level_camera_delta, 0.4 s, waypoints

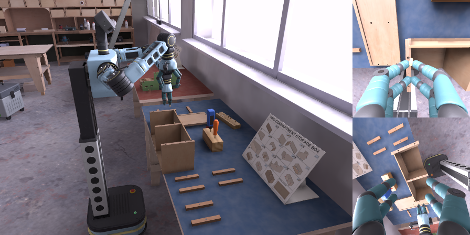R -37 413 1260, 5 100 4, -99 5 12, 60, tips 19 -38 131, 19 38 131, -19 38 131, -19 -39 131. L -64 641 1573, 0 100 0, 22 0 -98, 3, tips 19 9 131, 19 -11 131, -19 -6 130, -19 6 130. Base. Camera 1735, 0 43 90, 100 1 0

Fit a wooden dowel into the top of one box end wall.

R505502499500500500499t500500500i500501499m500500500r500500500 L504502499500500500497t500495498i500508497m500504499r500496499 B488503511
